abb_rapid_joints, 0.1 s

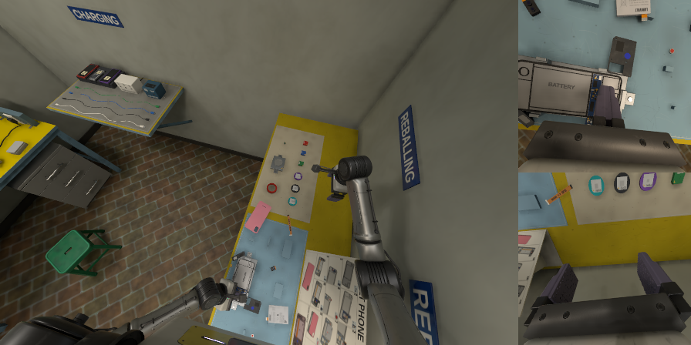R joints 28 16 -20 90 25 -110 109, 537 -223 1140, 1 1 -100, 100 3 1, 94. L joints -29 28 -44 105 28 -45 120, 60 76 910, -4 -53 -84, -100 7 1, 0. Torso joints 671. Base. Camera 221 14 1799, 43 10 -90, 22 -98 0
T_ROB_R: MoveAbsJ [28.2,15.6,-20.1,90.0,24.8,-110.4,109.2], vmax, fine, tool0;
T_ROB_R: g_MoveTo 94.0;
T_ROB_L: MoveAbsJ [-29.2,27.9,-44.1,104.7,28.2,-44.6,119.6], vmax, fine, tool0;
T_ROB_L: g_MoveTo 0.0;
Set_torso [671.1];
Set_base [0.0,0.0,0.0];

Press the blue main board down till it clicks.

T_ROB_R: MoveAbsJ [28.2,15.6,-20.1,89.8,24.8,-110.3,109.2], vmax, fine, tool0;
T_ROB_L: MoveAbsJ [-27.2,28.6,-45.0,108.2,29.1,-49.2,119.2], vmax, fine, tool0;
T_ROB_L: g_MoveTo 34.0;
Set_base [-0.1,0.0,0.0];
